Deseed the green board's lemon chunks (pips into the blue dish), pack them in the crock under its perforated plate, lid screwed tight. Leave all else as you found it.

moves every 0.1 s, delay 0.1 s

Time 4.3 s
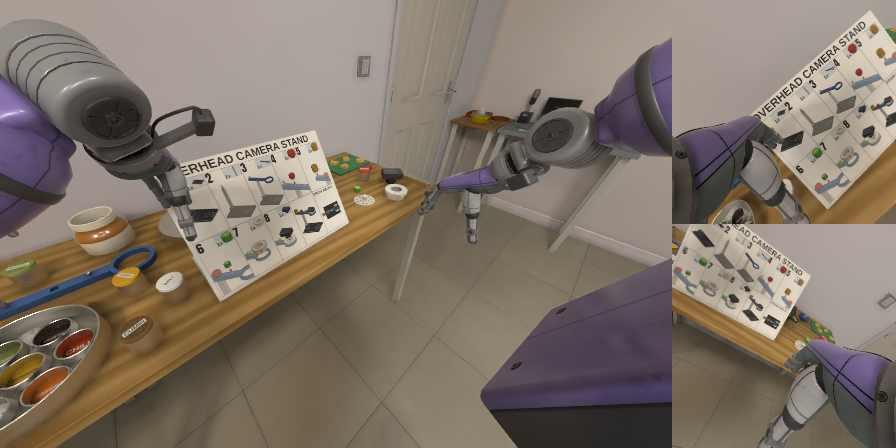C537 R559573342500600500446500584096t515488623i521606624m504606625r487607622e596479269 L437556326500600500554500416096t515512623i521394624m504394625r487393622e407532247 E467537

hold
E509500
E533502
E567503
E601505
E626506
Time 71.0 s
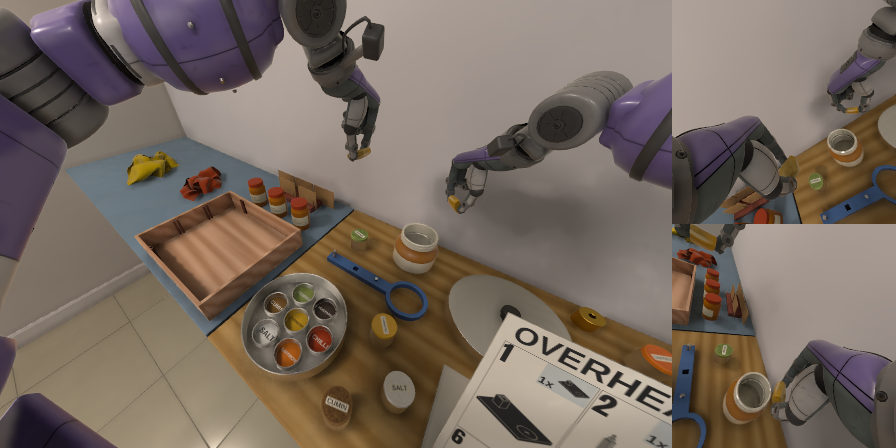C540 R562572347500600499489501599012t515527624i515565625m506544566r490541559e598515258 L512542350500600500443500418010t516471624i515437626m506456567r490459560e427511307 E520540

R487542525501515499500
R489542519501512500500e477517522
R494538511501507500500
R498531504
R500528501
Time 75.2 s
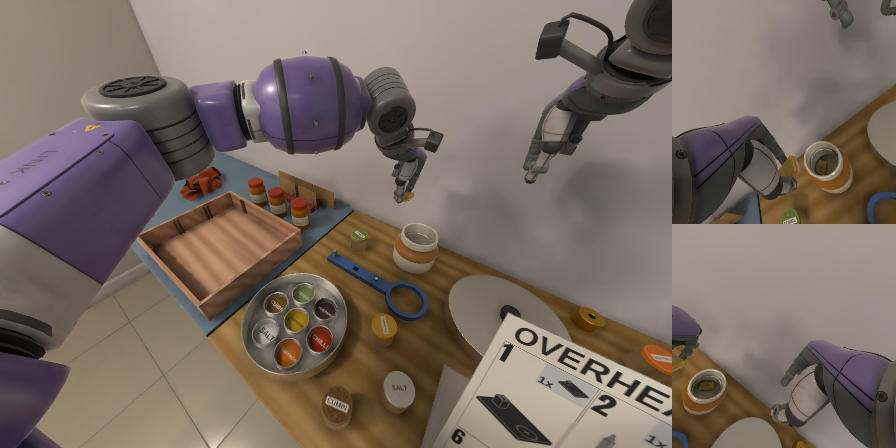C540 R579542330500600500551500586017t515525624i515570625m506543574r490540566e602497242 L543573354499600499432499426010t516471624i515437626m506456567r490459560e456525315 E520540

L535538505501504499500m500500499e537521499
L526539504500503499500e529522498
L517540503t500494499
L507534502
L502528500501500500500i500506498
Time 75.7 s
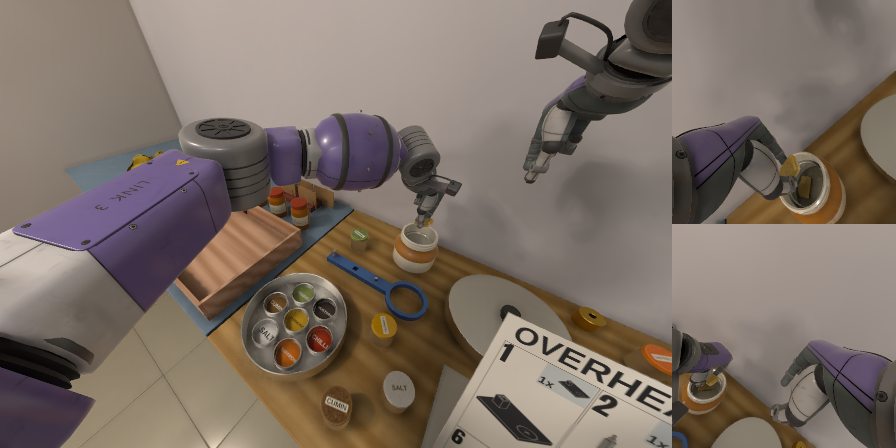C540 R579542330500600500550500586017t515525624i515570625m506543574r490540566e602497242 L557593356500600499428499430009t517471624i516437626m507456567r490459559e469536314 E520540

L500523500t500495499
L500522500i500505499m500500501
L500520500r500500501
L499517500t500496499i501504499
L500511500t500499500i500502500r500500501
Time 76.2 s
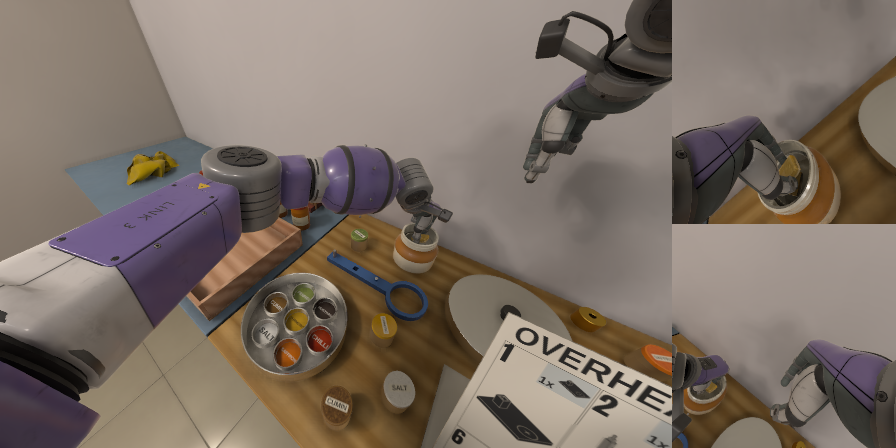C540 R579542330500600500550500586017t515525624i515570625m506543574r490540566e602497242 L557605356500600500429500430010t517471625i515437626m507456567r490459560e470543313 E520540

L500504500t500501500i500500499m500500499r500500499
Lt500501500i500499500r500500499
Lt500502500i500498500
Li500499500
hold
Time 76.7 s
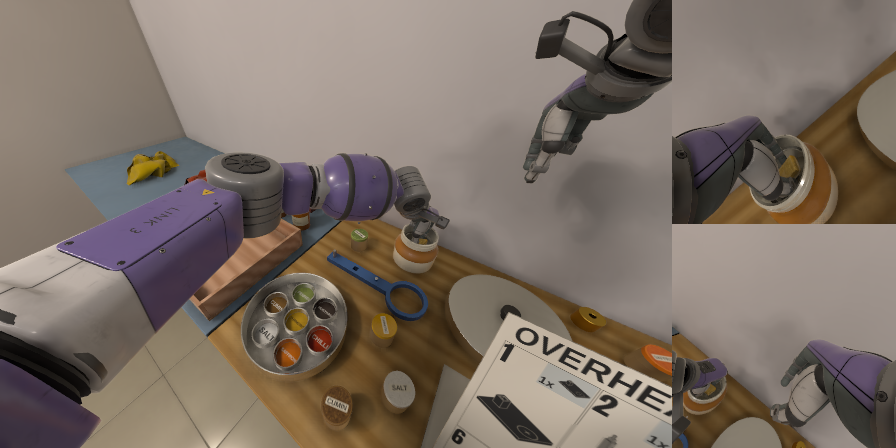C540 R579542330500600500550500586017t515525624i515570625m506543574r490540566e602497242 L557607356500600500429500430013t517473625i515435626m507456566r490459559e471543313 E520540

Li500499500m500500501r500500501
L500498500t499499500m500500502r500501504
L500489500i500499500r500501505
L500478500t499498500m500500502r500501505e498485502
L499465500m500500502
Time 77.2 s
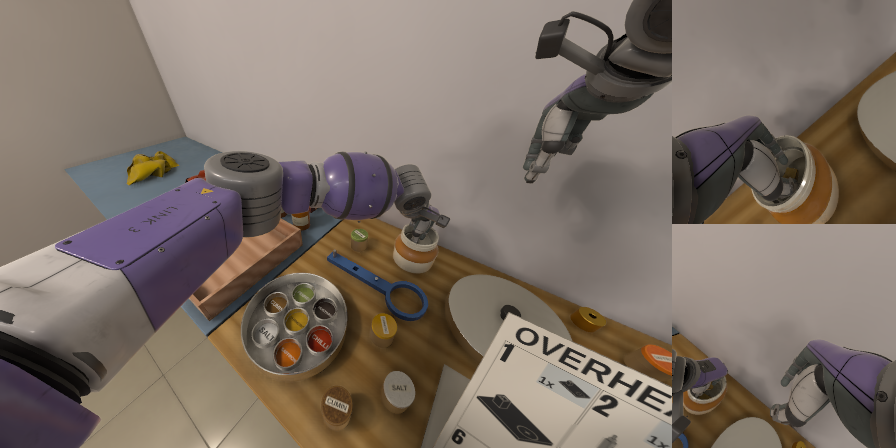C540 R579542330500600500550500586017t515525624i515570625m506543574r490540566e602497241 L557604356500600500429500430013t516473625i515434626m507456568r490460563e470540313 E520540

L495456500m500500502
R500500500 L483455499500499500500m500500502r500500501
L470459499500497500500m500500502
L459464499499495500500m500500502e458476502
L454467498499495500500m499500502e456479500
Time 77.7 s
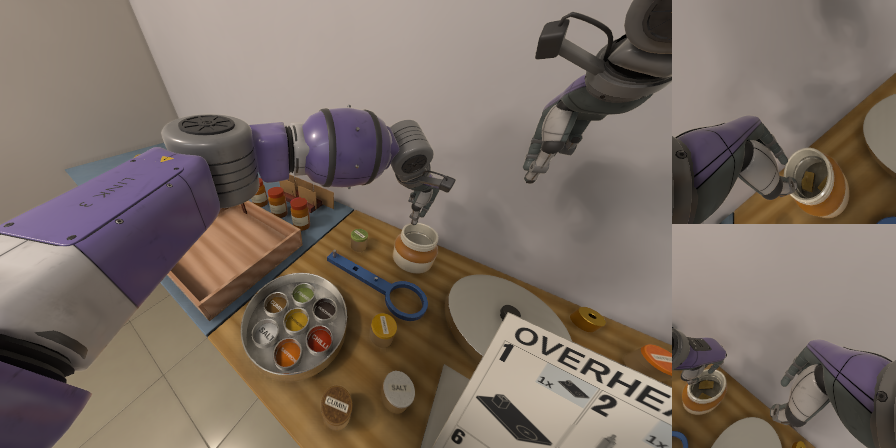C540 R579542330500600500550500586017t515525624i515570625m506543574r490540566e602497242 L548583356500600501431501428012t516472625i515434626m507456571r490460566e456528315 E520540

L452470498499495500500m499500502e456482497
L451471498500495501500m500500502
L450470498500495501500m500500502
L451471498499495500500
L450470498499495500500
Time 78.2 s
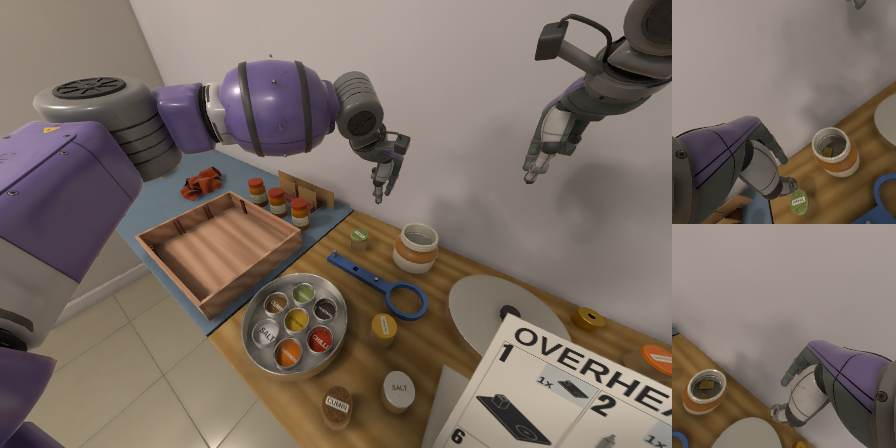C540 R579542330500600500550500586017t515525624i515570625m506543574r490540566e602497242 L522567355500600501438501422012t516472625i515434626m506457574r490460566e433521311 E520540

L451470498499495500500e462488484
L450470498499495501500
L451471498500495501500
L453471498500495500500
L457474499499495500500
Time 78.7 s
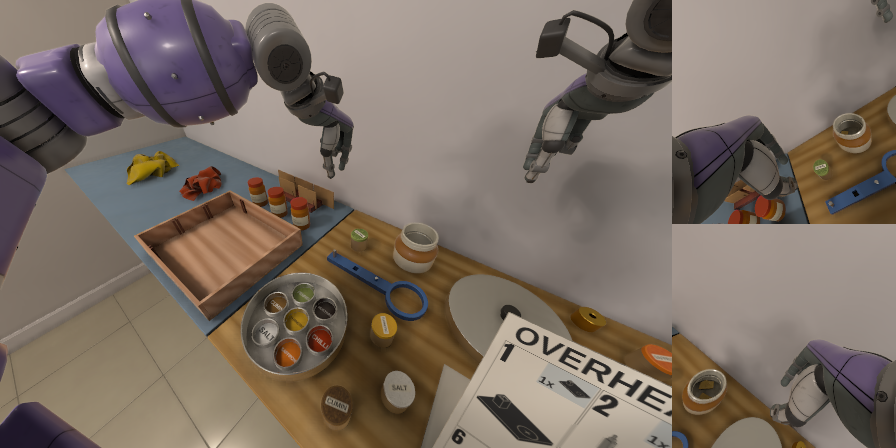C540 R579542330500600500550500586017t515525624i515570625m506543574r490540566e602497242 L496550354500600501445501416012t516472625i515434626m506457574r490460566e413517302 E520540

L466479499499496501500
L476485499500497501500
L488493500
hold
L500500500
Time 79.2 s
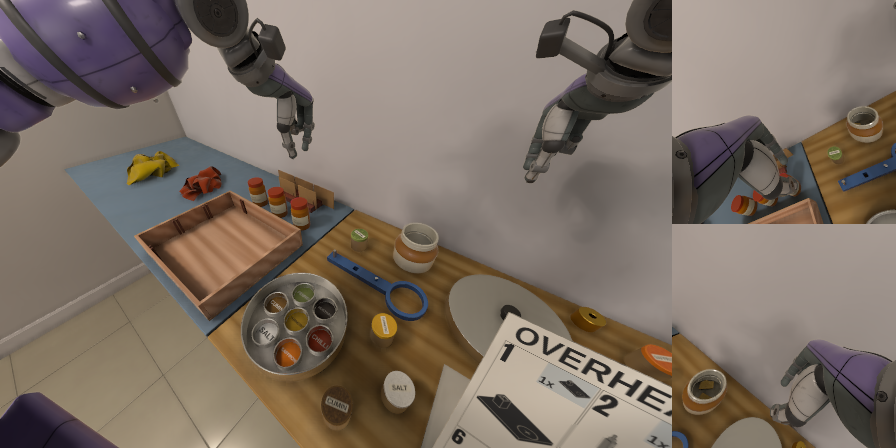C540 R579542330500600500550500586017t515525624i515570625m506543574r490540566e602497242 L483542353500600500450500414012t516472625i515434626m506457574r490460566e407516298 E520540

hold
L500500500
B499498500
B498494499
B497489498
B496484497
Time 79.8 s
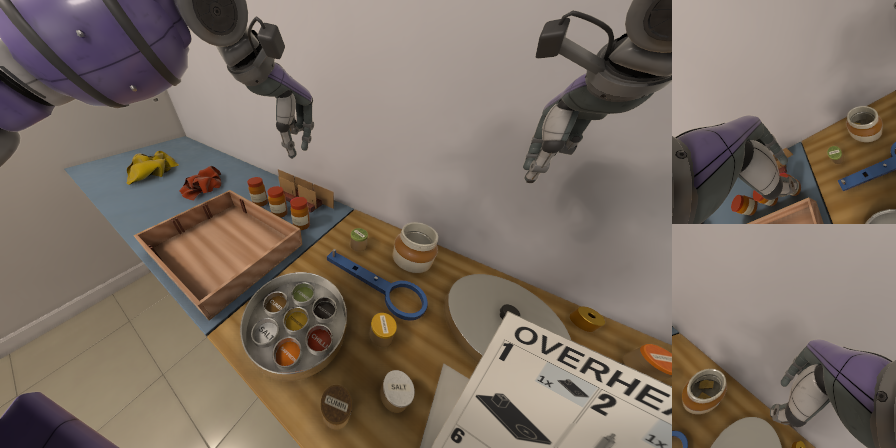C540 R579542330500600500550500586017t515525624i515570625m506543574r490540566e604497241 L483542353500600500450500414012t516472625i515434626m506457574r490460566e409516297 E520540

B495479497
B494475496
B493472496
B492470495
B492468495
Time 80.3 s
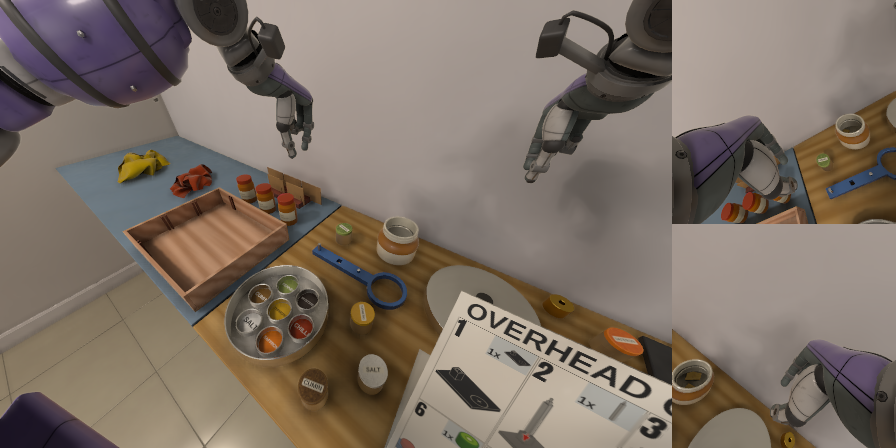C540 R579542330500600500550500586017t515525624i515570625m506543574r490540566e604497240 L483542353500600500450500414012t516472625i515434626m506457574r490460566e409516297 E520540

B491465495
B491464494
B490461494
B490462494
B490462494
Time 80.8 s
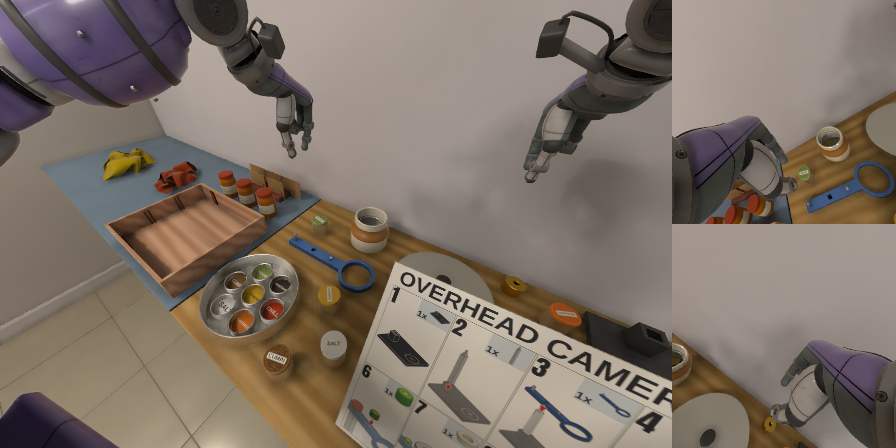C540 R579542330500600500550500586017t515525624i515570625m506543574r490540566e604497240 L483542353500600500450500414012t516472625i515434626m506457574r490460566e409516297 E520540

B490462494
B491464494
B491466495
B492468495
B492470495
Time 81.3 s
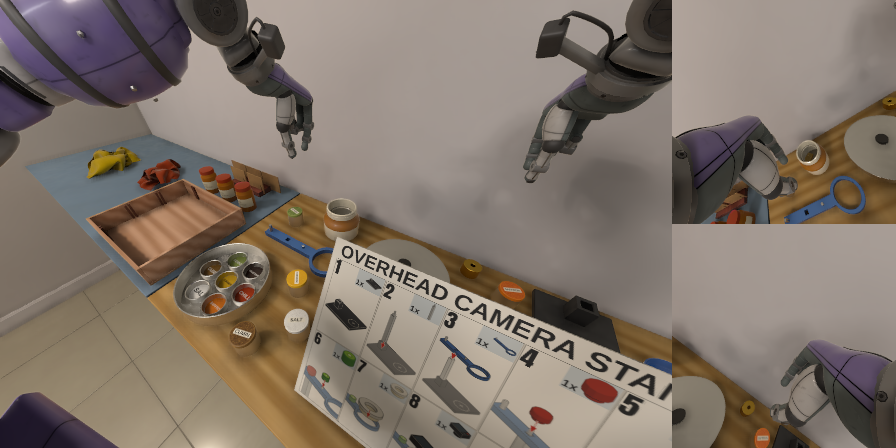C540 R579542330500600500550500586017t515525624i515570625m506543574r490540566e604497240 L483542353500600500450500414012t516472625i515434626m506457574r490460566e409516297 E520540

B493475496
B494479497
B496482497
B497486498
B498491499
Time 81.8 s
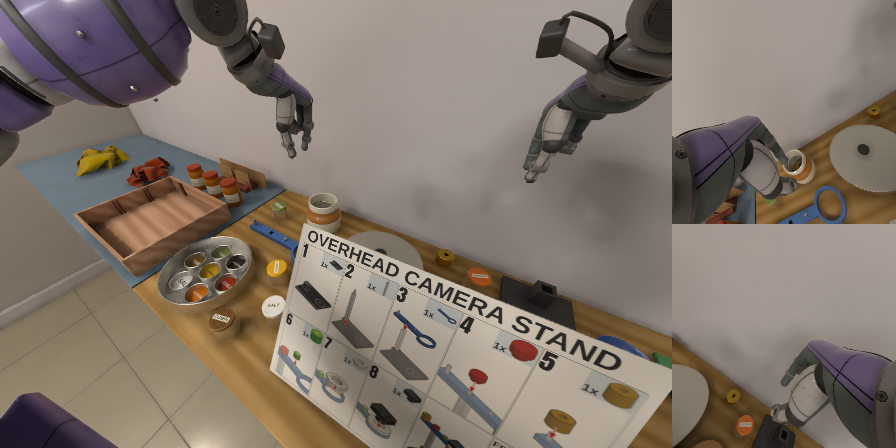C540 R579542330500600500550500586017t515525624i515570625m506543574r490540566e603497241 L483542353500600500450500414012t516472625i515434626m506457574r490460566e408516298 E520540

hold
B500498498
B500496496
B499491492
B499487488
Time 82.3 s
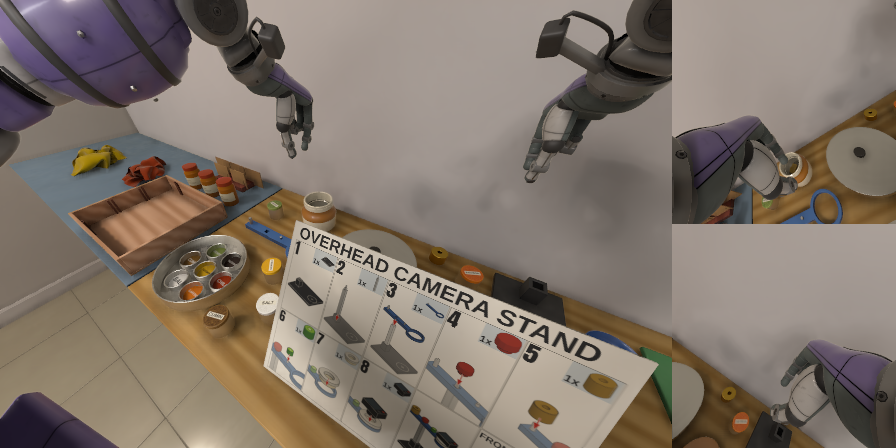C540 R579542330500600500550500586017t515525624i515570625m506543574r490540566e604497240 L483542353500600500450500414012t516472625i515434626m506457574r490460566e409516297 E520540

B499483484
B499479481
B498476478
B498473475
B498470472
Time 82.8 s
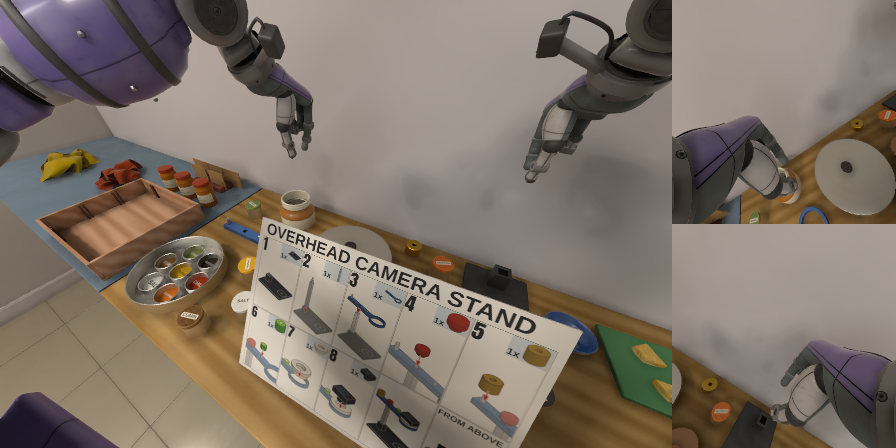C540 R579542330500600500550500586017t515525624i515570625m506543574r490540566e604497240 L483542353500600500450500414012t516472625i515434626m506457574r490460566e410516298 E520540

B498467470
B498466468
B497464466
B497462464
B497461464
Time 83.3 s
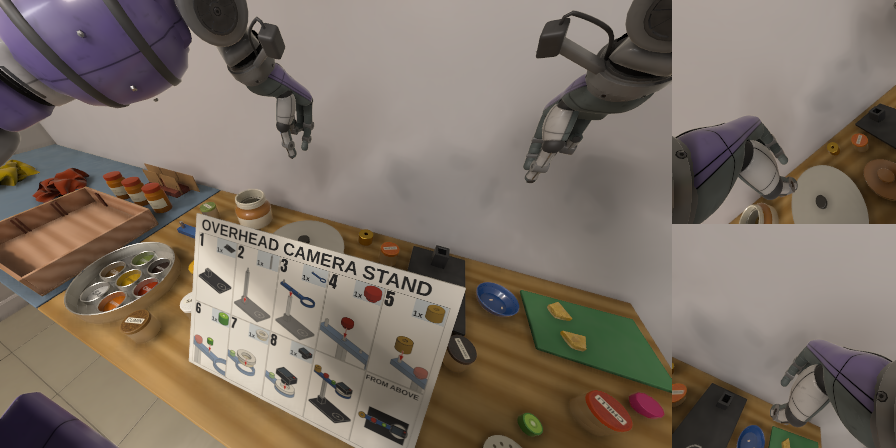C540 R579542330500600500550500586017t515525624i515570625m506543574r490540566e605497239 L483542353500600500450500414012t516472625i515434626m506457574r490460566e411516298 E520540

B497461464
B497462464
B497462464
B497462465
B497464467
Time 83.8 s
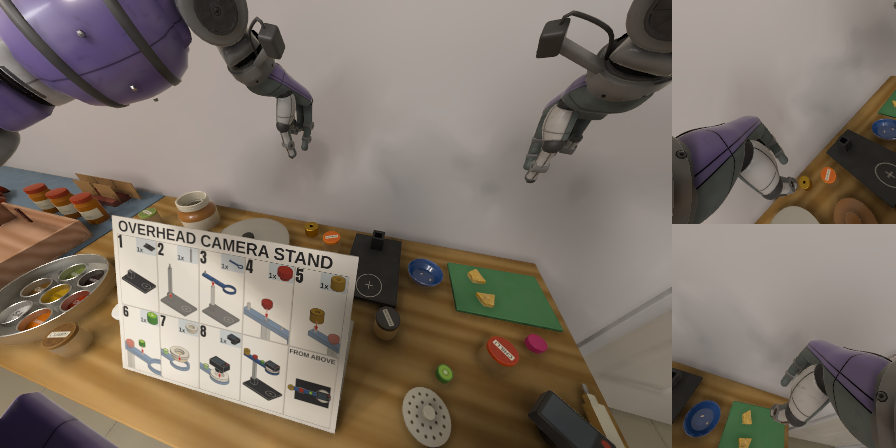C540 R579542330500600500550500586017t515525624i515570625m506543574r490540566e605497239 L483542353500600500450500414012t516472625i515434626m506457574r490460566e410516298 E520540

B497466468
B498468470
B498470472
B498473474
B498476478
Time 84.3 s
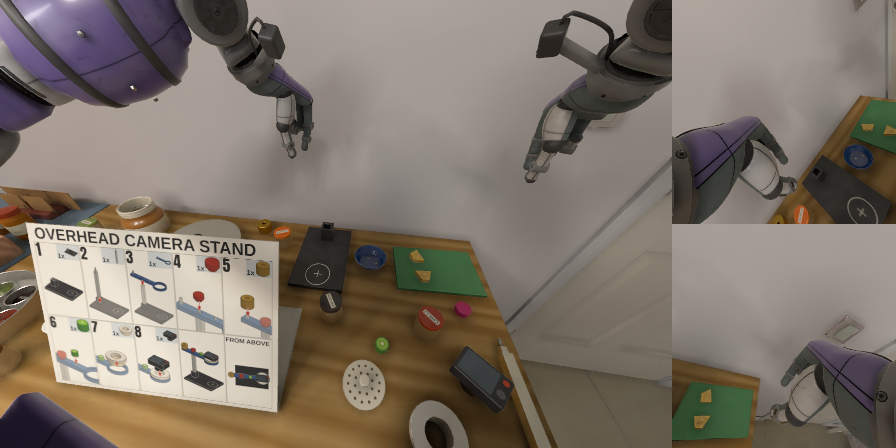C540 R579542330500600500550500586017t515525624i515570625m506543574r490540566e604497240 L483542353500600500450500414012t516472625i515434626m506457574r490460566e409516298 E520540

B499479481
B499483484
B499487488
B500491492
B500496496
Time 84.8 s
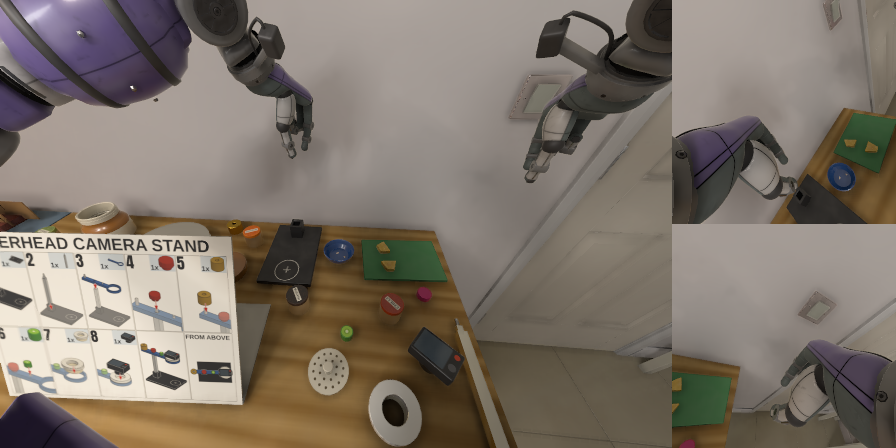C540 R579542330500600500550500586017t515525624i515570625m506543574r490540566e603497241 L483542353500600500450500414012t516472625i515434626m506457574r490460566e408516298 E520540

hold
hold
hold
hold
hold
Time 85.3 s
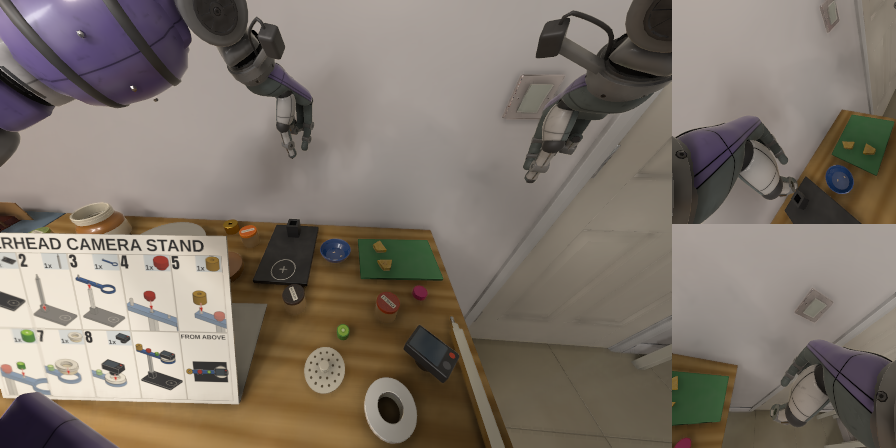C540 R579542330500600500550500586017t515525624i515570625m506543574r490540566e603497242 L483542353500600500450500414012t516472625i515434626m506457574r490460566e407516298 E520540

R497508502500502501500t500495500i499504500
R492517505501505502500
R488530509502508503500
R485537511503510503500i500501500
R481543513503511504500e490512522
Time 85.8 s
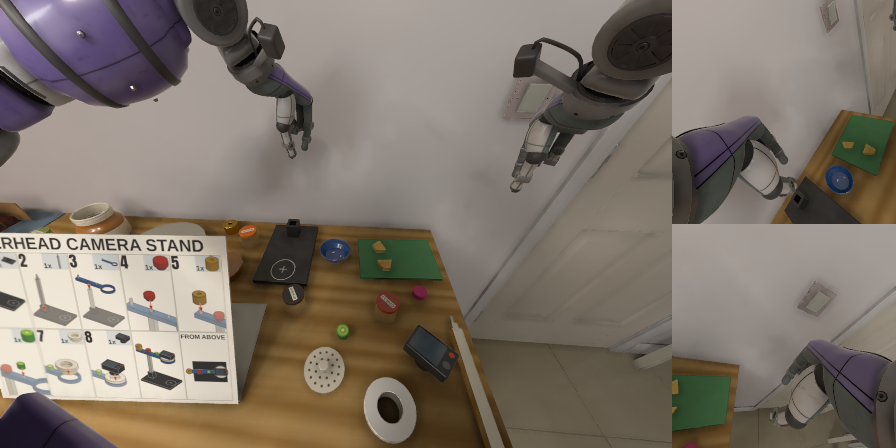C540 R576551333497600502558500582023t515520624i515573625m506543574r490540566e601501247 L483542353500600500450500414012t516472625i515434626m506457574r490460566e407516298 E520540

R478544515504512504500e486512525
R476544516504513504500e483516528
R474542517504513504500e480519530
R473539519504513504500e476519530
R470538520505513504500
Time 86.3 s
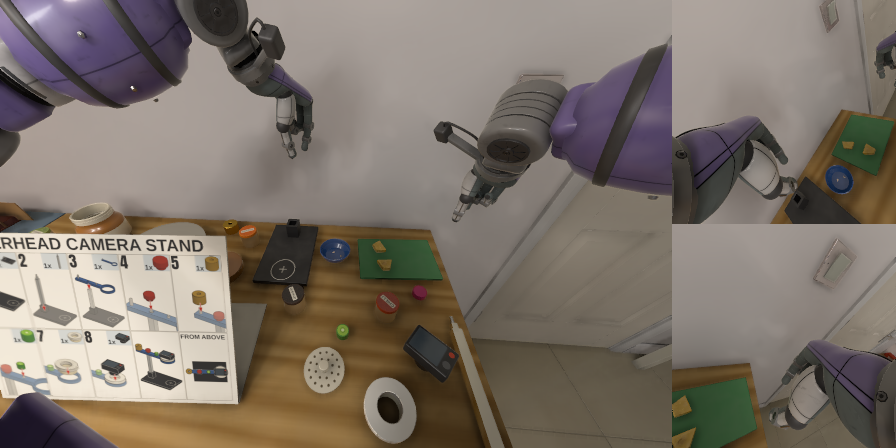C540 R563573342491599510574500567024t515520624i515574625m506543574r490540566e591509262 L483542353500600500450500414012t516472625i515434626m506457574r490460566e407516298 E520540

R468537521505513504500
R467533522505512503500
R466531523505512502500e460524526
R465530523506512502500e456525524
R466527523506512502500
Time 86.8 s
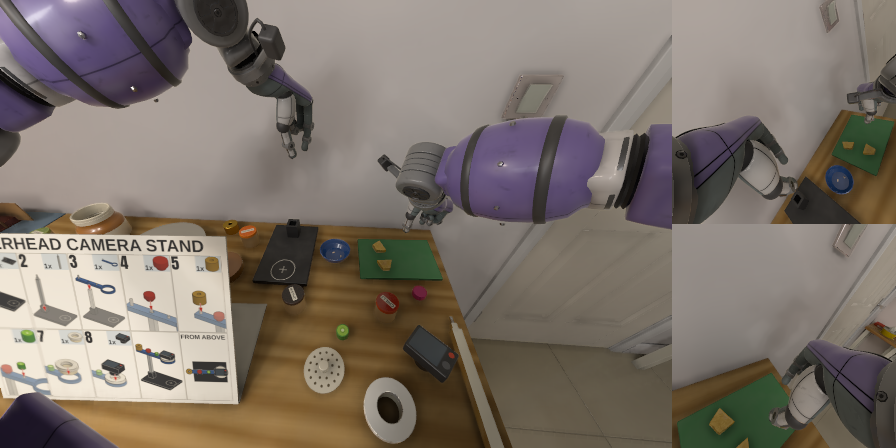C540 R545592354489597521588500548024t515520624i515574625m506543574r490540566e571523277 L483542353500600500450500414012t516472625i515434626m506457574r490460566e407516298 E520540

R469524521505511502500e461534513
R476520515504508502500e470534509
R484514511503505501500e479527504
R493506505502503500500e489514502
R498502501
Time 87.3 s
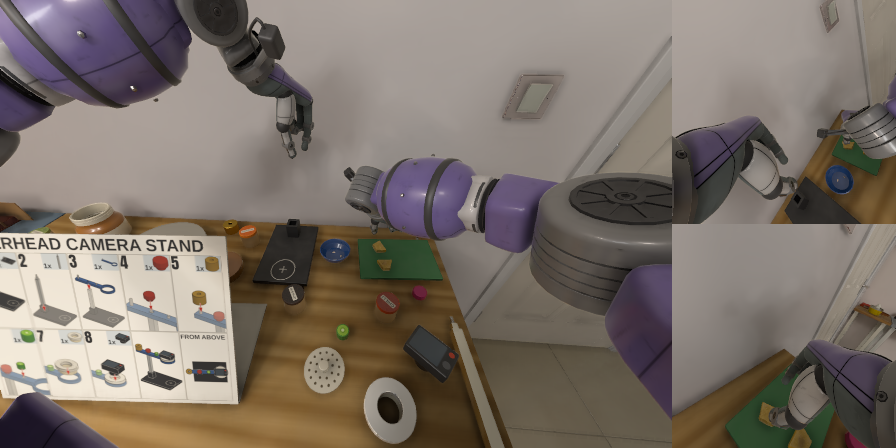C540 R533602363490595529594500534024t515520624i515574625m506543574r490540566e556537281 L483542353500600500450500414012t516472625i515434626m506457574r490460566e407517298 E520540

R500500500500500500500
hold
hold
R500508500e500509499
R500516500e499518499
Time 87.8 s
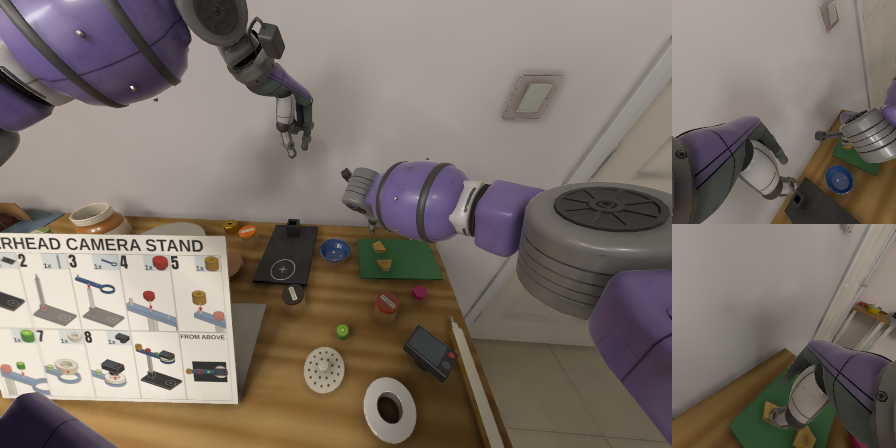C540 R533602363490595529594500533024t515520624i515574625m506543574r490540566e556539281 L483542353500600500450500414012t516472625i515434626m506457574r490460566e407516298 E520540

R500524501e498526497
R499527501e496529496
R499525500e495526496
R500521500e495521496
R500517500e496518495
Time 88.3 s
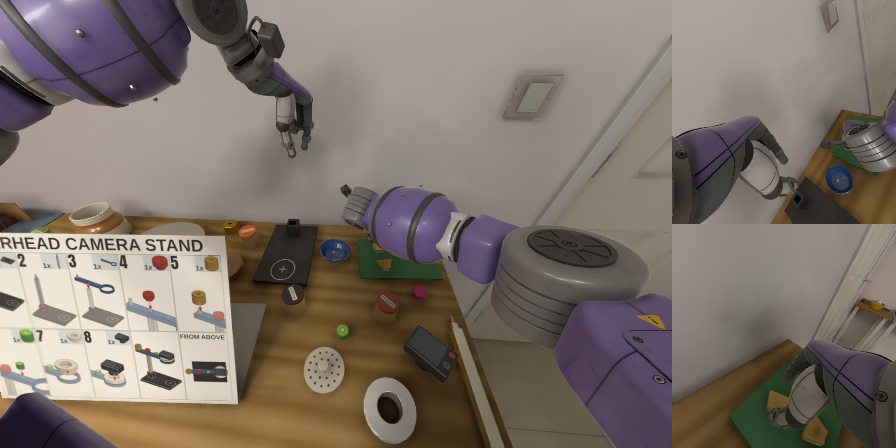C540 R532615363490595529594500533024t515520624i515574625m506543574r490540566e554552279 L483542353500600500450500414012t516472625i515434626m506457574r490460566e407516298 E520540

R499515500e495516495
R500509500
hold
hold
R500500500t500504500i500497500
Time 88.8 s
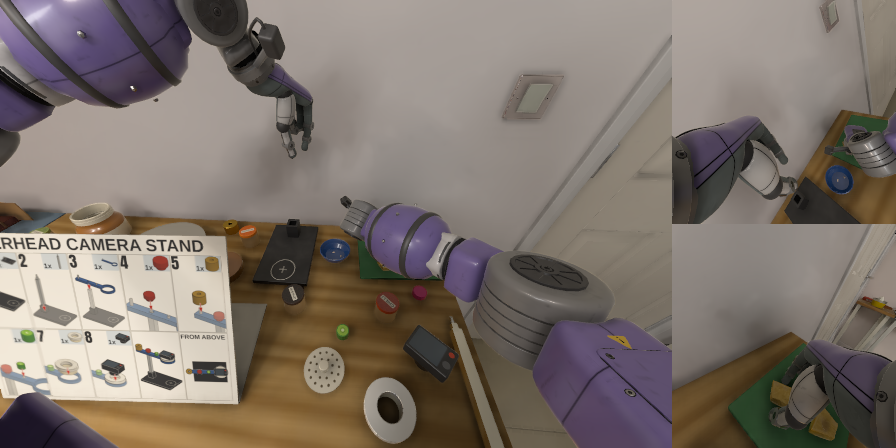C540 R532620363490595529594500533024t515520624i515573625m506543574r490540566e552556278 L483542353500600500450500414012t516472625i515434626m506457574r490460566e407516298 E520540

Rt500506500i500495500
Ri500495500
Rt500505500i500495500
Rt500504500i500494500
Rt500504500i500494500
Rt500500499i500499500
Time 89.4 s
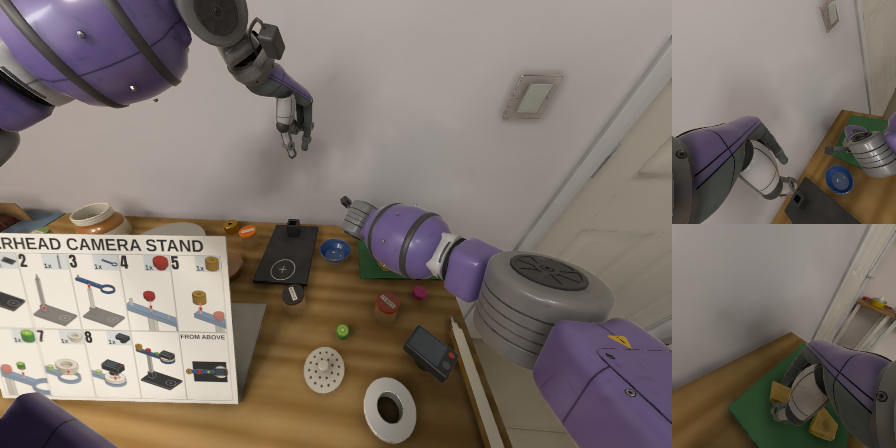C540 R532620363490595529594500533013t515527625i515567626m506543574r490540566e552556278 L483542353500600500450500414012t516472625i515434626m506457574r490460566e407516298 E520540

Rt501505499i501495499m500500499r500500499
R500499500t501506498i501494498m500500497r500500497
R500491500t501507499
R500483500m500500497r500500497e506499500
R500480500t500506499m500500497r500500497
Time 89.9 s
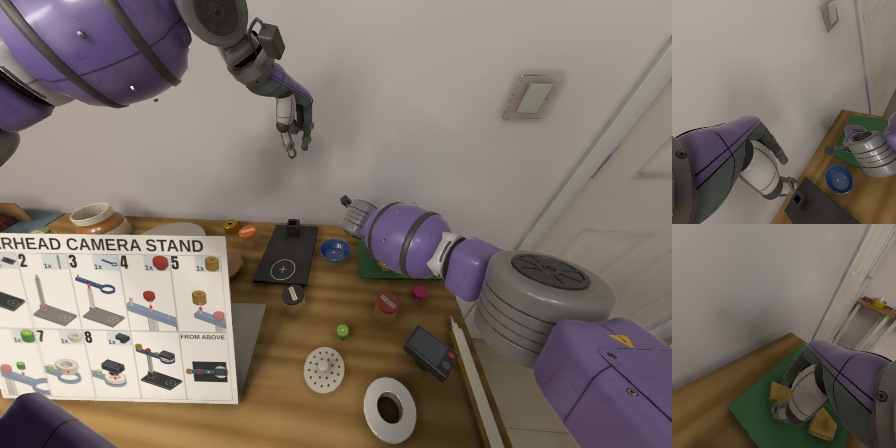C540 R532617363490595529594500533011t515528624i516565625m506543571r490540563e554555279 L483542353500600500450500414012t516472625i515434626m506457574r490460566e407516298 E520540

R500482500m500500497
R500487500m500500497r500501497
hold
R500500500
hold
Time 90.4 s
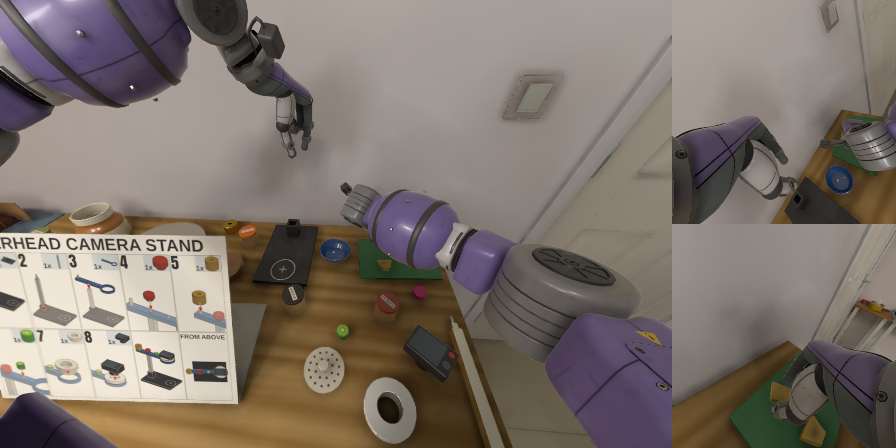C540 R532611363490595529594500533011t515528624i516565625m507543567r490541559e555554279 L483542353500600500450500414012t516472625i515434626m506457574r490460566e407516298 E520540

R501499499500499500500
R505494496499497500500
R511486492498494499500
R519477487497489499500
R526470483497486499500
R530465479496483498500e553478484
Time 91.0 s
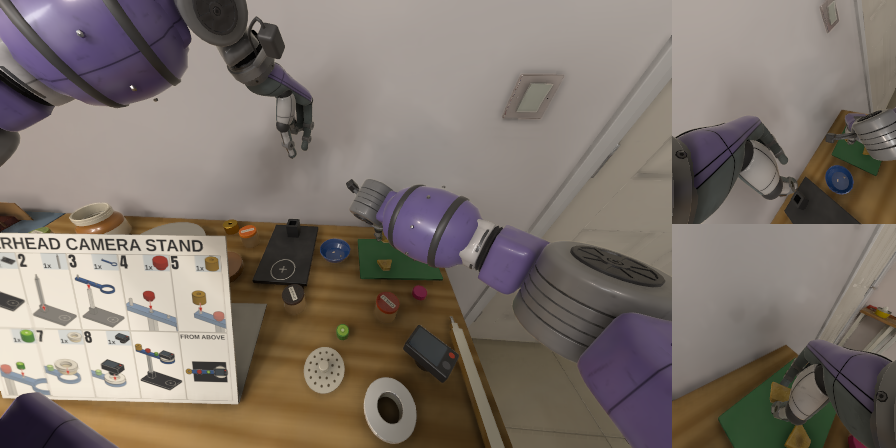C540 R538604358488596525590500544011t515528624i516565625m507543567r490541559e571549276 L483542353500600500450500414012t516472625i515434626m506457574r490460566e407516298 E520540

R531462478495482497500e549475481
R531462478495482497500e546475477
R532461478496482497500 L501501500t500502500i500499500
R532461478496481497500 L507508499501498502500t500507500i500494500
R531462478496481497500 L515516498502496504500t500510500i500491500
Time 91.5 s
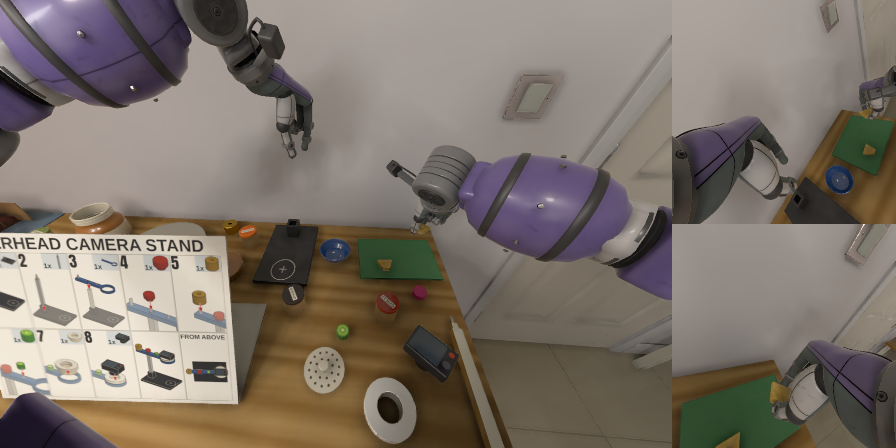C540 R555584346487598514571499571011t515528624i516565625m507543567r490541559e595537263 L483543353500600500450500413013t515473625i515433626m506457574r490460566e408516298 E520540

R531463478496482496500 L524526497503493506500
R531462478497482496500e527480470 L532536495504491508500
R531462477497482496500e525480468 L537541494504489510500
R531462477497482496500e521482469 L539542495504489510500
R531462477498482495500e519484468 L540543495504489510500
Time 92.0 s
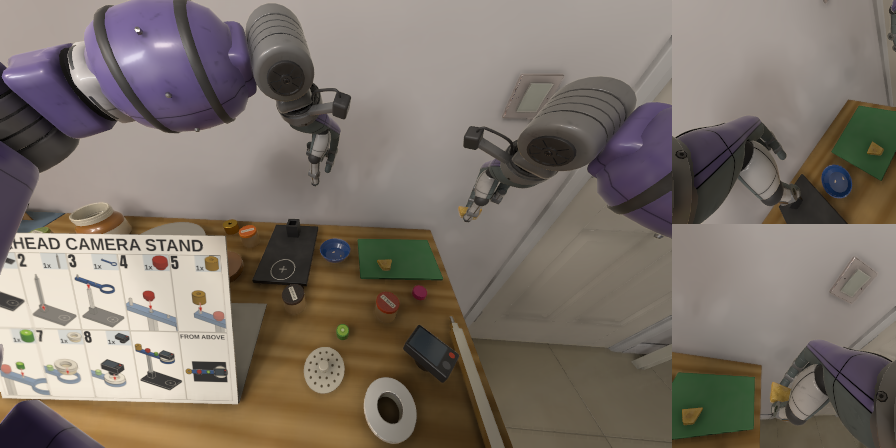C540 R571564334491599505544500590011t515528624i516565625m507543567r490541559e609527247 L498559351485599505464499407026t515482625i515425626m506456574r490460566e425517308 E520540

R530462478498482495500 L539544495504489511500
R529464478498483496500 L539544495503488511500
R527467481499484496500 L539542495503489510500e568515509
R520476485499488497500 L538542495502489510500e567516502
R513483490499492498500 L538542496502489511500
